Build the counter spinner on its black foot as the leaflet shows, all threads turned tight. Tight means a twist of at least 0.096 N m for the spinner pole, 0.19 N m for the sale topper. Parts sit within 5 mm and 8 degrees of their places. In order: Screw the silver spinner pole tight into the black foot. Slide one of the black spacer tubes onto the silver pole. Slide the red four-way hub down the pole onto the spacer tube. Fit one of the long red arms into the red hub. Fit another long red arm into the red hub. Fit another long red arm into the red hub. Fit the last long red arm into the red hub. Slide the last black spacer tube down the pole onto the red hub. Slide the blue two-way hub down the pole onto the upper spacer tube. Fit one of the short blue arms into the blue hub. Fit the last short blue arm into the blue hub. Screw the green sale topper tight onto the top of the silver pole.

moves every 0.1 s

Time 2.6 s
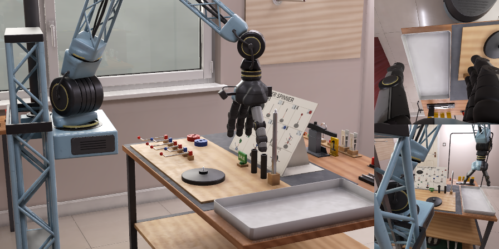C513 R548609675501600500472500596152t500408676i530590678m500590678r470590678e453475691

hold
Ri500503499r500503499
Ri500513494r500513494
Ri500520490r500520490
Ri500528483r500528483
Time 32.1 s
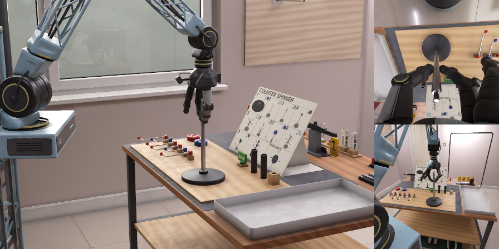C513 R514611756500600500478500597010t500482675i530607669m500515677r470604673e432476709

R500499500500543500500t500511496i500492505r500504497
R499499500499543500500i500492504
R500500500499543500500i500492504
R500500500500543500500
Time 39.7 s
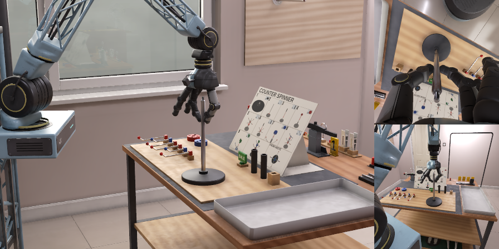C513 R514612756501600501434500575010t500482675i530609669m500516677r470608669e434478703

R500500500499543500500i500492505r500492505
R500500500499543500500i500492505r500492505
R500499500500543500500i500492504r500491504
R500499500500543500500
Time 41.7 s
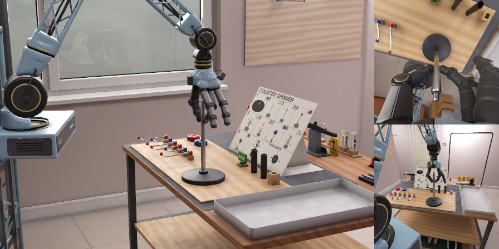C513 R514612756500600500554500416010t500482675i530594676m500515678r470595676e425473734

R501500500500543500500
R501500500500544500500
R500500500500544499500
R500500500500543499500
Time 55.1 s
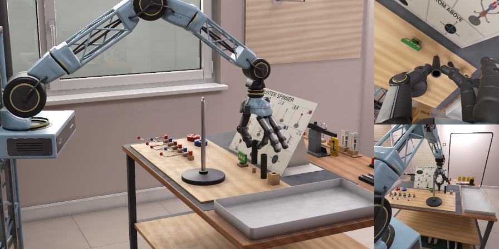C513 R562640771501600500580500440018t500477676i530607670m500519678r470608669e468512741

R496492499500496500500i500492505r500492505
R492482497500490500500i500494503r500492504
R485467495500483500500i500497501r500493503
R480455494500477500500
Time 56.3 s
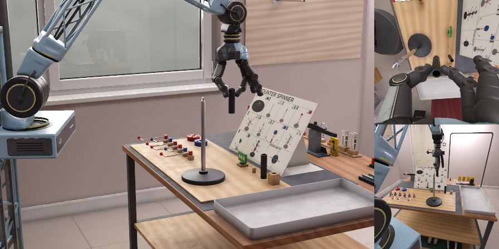C513 R539587764502600501595498533018t500478676i530595677m500519678r470595677e437479723

R474453492500477501500
R470461491500484501500
R462476488500497501500
R458492486499509500500
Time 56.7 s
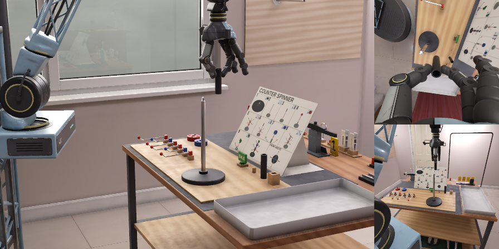C513 R525571760502600501585498553018t500478676i530595677m500519678r470595677e421470719

R464500488499513500500
R475502492500511501500
R489502496500506501500
hold
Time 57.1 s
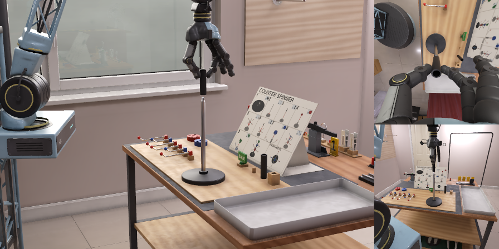C513 R514572756502600500592498540018t500478676i530595677m500519678r470595677e410465719

hold
R500500500
hold
hold
hold
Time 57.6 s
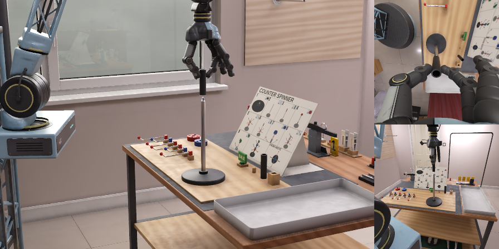C513 R514572756502600500592498540018t500478676i530595677m500519678r470595677e410465719

R500504500
R500509500
R500515500
R500520500
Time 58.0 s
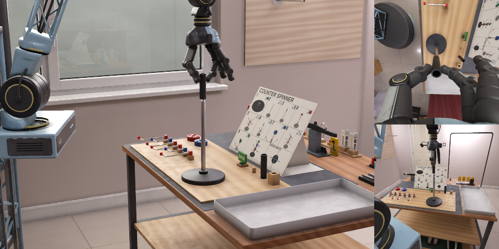C513 R514577756502600500592499540018t500478676i530595677m500519678r470595677e411466719

R500528500
R500536500e515506497
R500541500497500498500
R499542501493500497500
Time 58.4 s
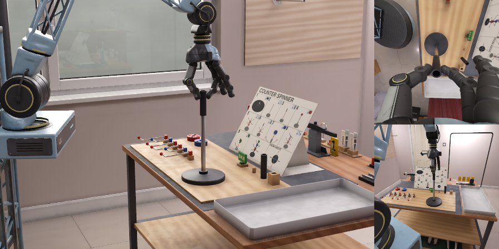C513 R514593756503600497592499539018t500478676i530595677m500519678r470595677e417468719

R498539503487500494500e516508513
R498537504481500491500e519510517
R498535504478499490500e523512520
R498534504477499490500e528517522
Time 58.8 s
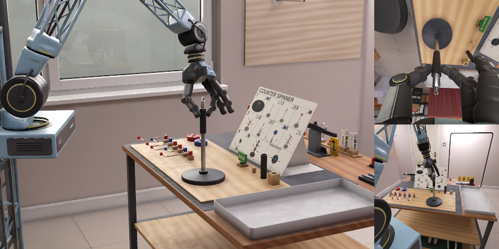C513 R514609757514594470592499540018t500478676i530595677m500519678r470595677e426473726

R498536504479500490500e530521525
R499539503483500492500e530523529
R499541503488499494500e528523529
R500543502493499497500
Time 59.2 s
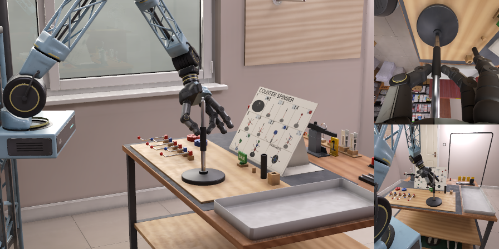C513 R514626758523584451592499540018t500478676i530595677m500519678r470595677e439482737

R500542500
R500539500499500499500
R499531500
R499520501
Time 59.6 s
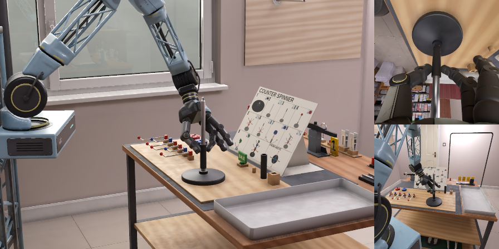C513 R513641758523583449592499540018t500478676i530595677m500519678r470595677e448491743

R500510500t500505498m500493498
Rt500501500m500499500
Rt500499500m500501500
hold
R500500500t500499500m500501500
Rt500499500
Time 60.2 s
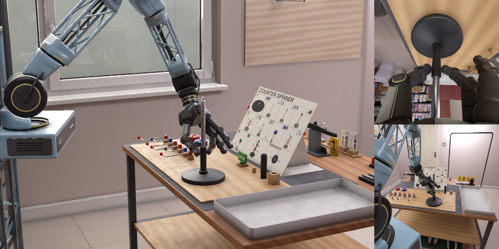C513 R514643758523583449592499540022t500476676i530595677m500521678r470595677e450492744

Rt500495500m500504500
Rt500490500i500515492m500508500r500514492
Rt500492500i500522487m500509500r500521488
R499500501t500501500i500522486m500501500r500522486
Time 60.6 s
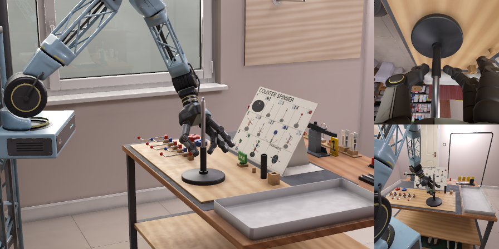C513 R514643758523583449592499540035t500469676i530607670m500528678r470607671e450492744

R496499508501500501500t500501500i500515489m500501500r500514490
R492497518502500501500t500497500i500510492m500504500
R488495533504499502500t500492500m500508500r500509492e497499504
R485495546505498503500t500489500m500511500e498500506
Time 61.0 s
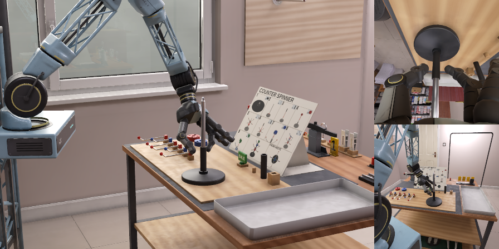C513 R510642766522585452591499541041t500467676i530623659m500532678r470618662e449492746

R488498552506494503500t500488500i500502498m500511500r500505496e500503509
R492501555506490504500t500488500m500512500r500505496
R495503556507487504500t500490500m500509500r500503497
R498503557507486504500
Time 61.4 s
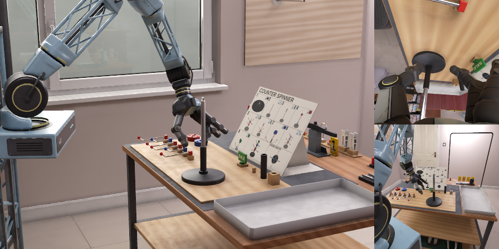C513 R506642790523590463585500553067t500454676i530624657m500545678r470624658e449494750

R499503557507485504500e509512509
R499505557507485505500r500503497e512515508
R500505556506485505500e512516509
R499504557506485505500e513518511
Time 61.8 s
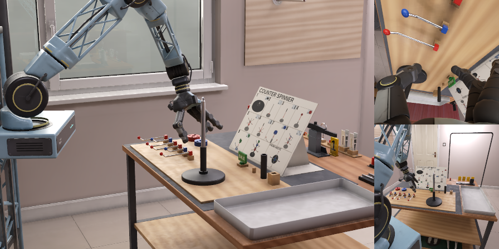C513 R506643815523594476571500570073t500451676i530625657m500547678r470622659e454500755

R499504557506485505500e514520511
R500504556506485506500
R500504557505485506500
R500504557505485506500
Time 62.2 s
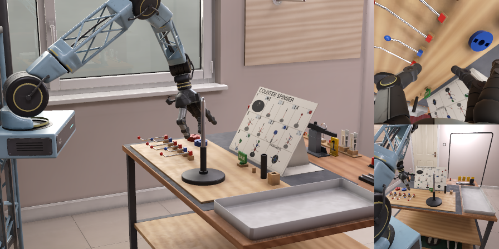C513 R506645840519597488554500584073t500451676i530625657m500547678r470622659e460510761

R500505558505485506500e515533517
R501505557504485506500e515537519
R501505557504485507500
R500504558503485507500
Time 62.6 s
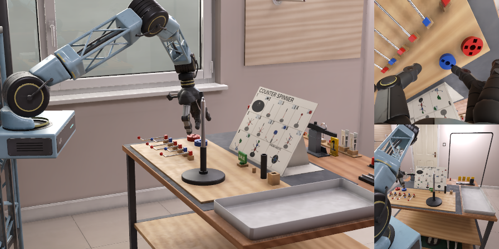C513 R506647866511599496533500594073t500451676i530625657m500547678r470622659e466526771

R500504556503486506500
R500504554503486506500
R500503541502489505500e498538527
R500503526501493503500e498528520
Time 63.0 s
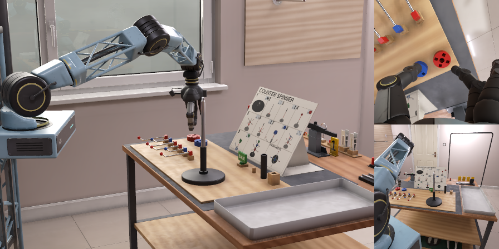C513 R505648888501600500514500599073t500451676i530625657m500547678r470622659e466545785

R500501512
hold
hold
hold
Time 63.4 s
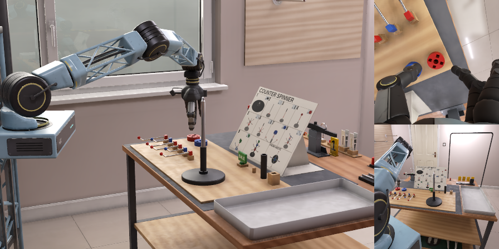C513 R505649891500600500512500599073t500451676i530625657m500547678r470622659e465548787

R501503500
R501508500
R501515500
R501520499
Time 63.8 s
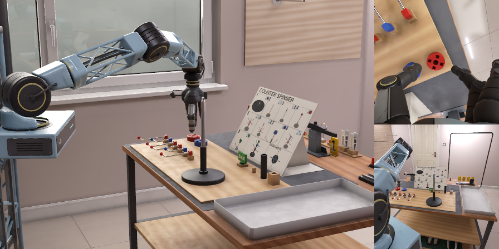C513 R506652891500600500512500599073t500451676i530625657m500547678r470622659e465550788

R501523499
R501522499
R501516500
R501510500501500500500t500502500m500498500r500503498
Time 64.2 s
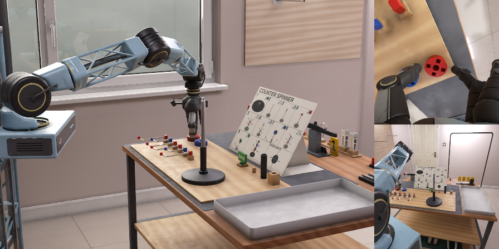C513 R506661891500600500512500599073t500451676i530625657m500547678r470622659e466555789

R500504500t500505500m500495500
hold
Rt500505500m500495500
R500500500t500505500m500495500
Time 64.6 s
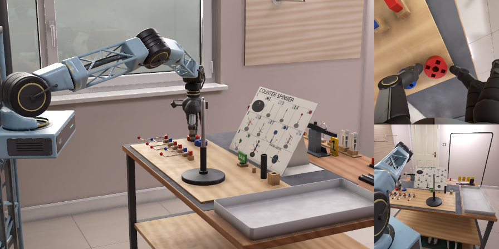C513 R506662891500600501512499599064t500455676i530625657m500542678r470624657e466555789

Rt500505500m500495500
R500499499t500505500m500495500
R500495499t500499500m500495500
R500490500m500499500
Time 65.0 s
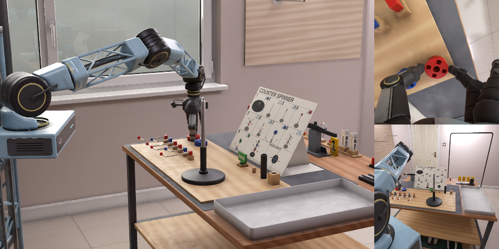C513 R507662891500600501512499599056t500459676i530625657m500538679r470625657e466555789

R500483500t500504499i500498501m500494499r500499501
R500478500t500510498i500493506m500490497r500494505
R500480499t500513498i500493506m500485496r500493506
R500487500t500511498i500492506m500487497r500492506e500495497
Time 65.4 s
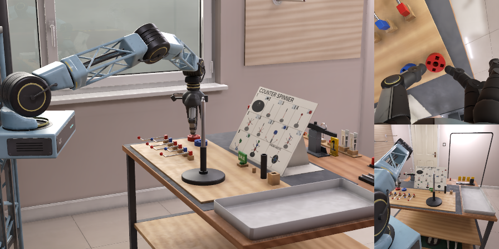C513 R507654891500600501512499599039t500465675i530620661m500528676r470620661e466550788

R500495500t500499501i500505496m500503502r500505496e501500498
R500499499t500499501m500503503e501501499
Rt500502502m500500503r500506495
Rt500503501m500497501
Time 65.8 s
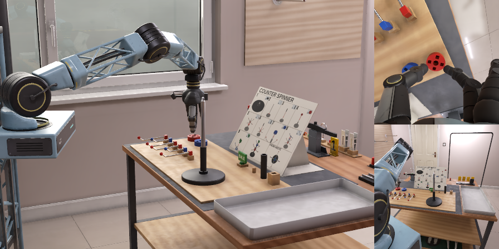C513 R506653891500600501512499599036t500468675i530624658m500526678r470624657e466550787

Rt500504500m500495500
Rt500505500m500494500
Rt500505500
Rt500505500m500495500
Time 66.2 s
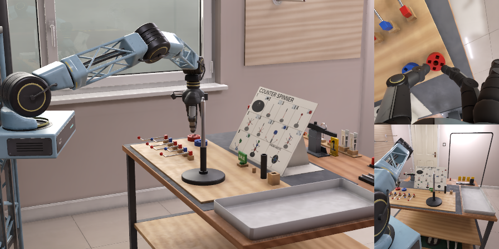C513 R506653891500600501512499599024t500473676i530624657m500520678r470624657e466550787

Rt500501500m500505500
Rt500495500m500509500
Rt500491500m500513500
Rt500489500m500512500
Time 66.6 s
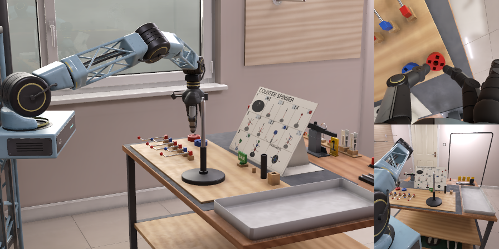C513 R506653891500600501512499599033t500471676i530624657m500527678r470624657e466550787

Rt500488500m500512500
Rt500488500m500512500
Rt500488500m500512500
Rt500489500m500510500
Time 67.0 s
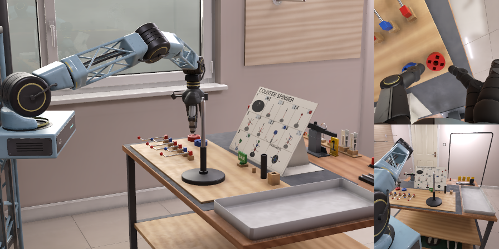C513 R506653891500600501512499599061t500458676i530624657m500541678r470624657e466550787

hold
Rt500496500
hold
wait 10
R500504499500501500500
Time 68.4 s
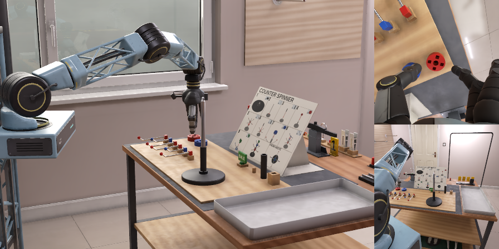C513 R506653891500600501512499599073t500451676i530624657m500547678r470624657e466550787

R500509499500502500500
R500517499500504500500
R501521499500506500500
R501519500500505500500
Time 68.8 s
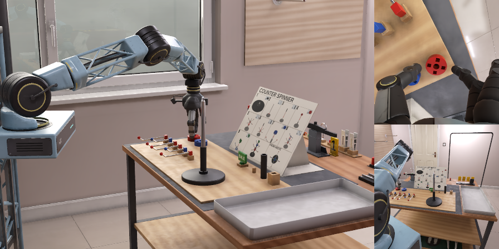C513 R507659891500600501518499598073t500451676i530624657m500547678r470624657e466553788

R500512500500503500500t500502500m500498500
R499505500t500505500m500495500
R500501499500501500500
Rt500505500m500495500
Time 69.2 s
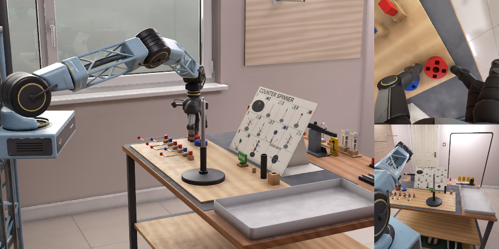C513 R507663891500600501521499598067t500454676i530624657m500544678r470624657e466555789

Rt500505500m500495500
R500500500500499500500t500505500m500495500
R500499500t500505500m500495500
R500495500t500505500m500494500
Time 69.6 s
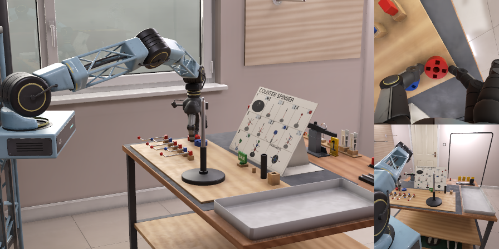C513 R507663891500600501520499598057t500459676i530624657m500539678r470624657e466555789

R500490500t500500499m500494500
R500483500t500503499m500495499r500499501
R499478500t500507498i500496504m500490497r500495505
R499480500t500511498i500493506m500486496r500493506
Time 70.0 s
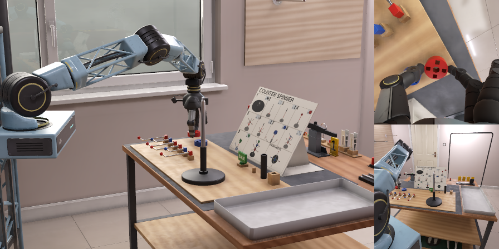C513 R507656891500600501520499598053t500459676i530624658m500536678r470623658e466551788

R500486499t500511498i500493506r500493506
R501494499t500511498i500492506m500486496r500492506
Ri500492506r500492506
Ri500492506r500492506
